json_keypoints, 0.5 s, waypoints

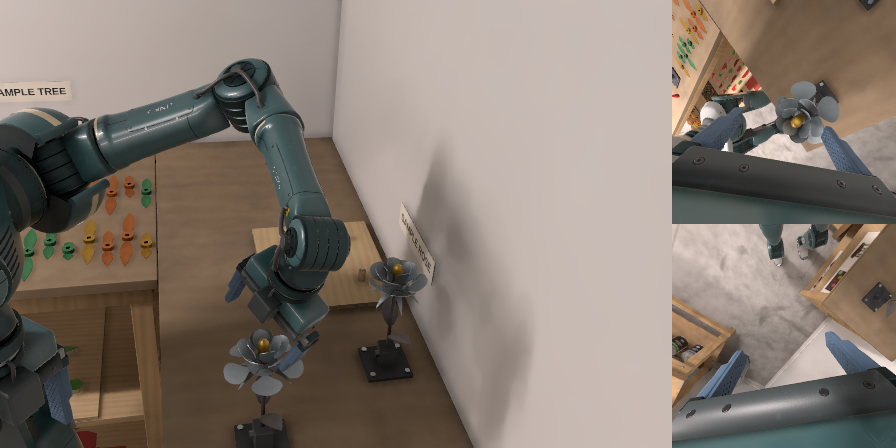R 388 -153 1241, 0 0 -100, 0 100 0, 110. L 426 208 1138, -43 10 -90, 87 -22 -44, 110. Base. Camera 825 -409 1800, -36 75 -55, 88 47 6
{"right": {"points": [388.5, -153.4, 1361.0, 388.4, -218.3, 1241.0, 388.4, -88.3, 1241.1]}, "left": {"points": [477.3, 196.2, 1245.4, 482.4, 194.0, 1109.1, 369.1, 222.0, 1166.4]}, "base": [0.0, 0.0, 0.000]}

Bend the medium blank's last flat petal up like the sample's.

{"right": {"points": [387.3, -153.1, 1361.3, 387.3, -218.0, 1241.3, 387.3, -88.0, 1241.4]}, "left": {"points": [475.0, 197.0, 1247.1, 477.7, 195.6, 1110.7, 365.4, 222.9, 1170.1]}}
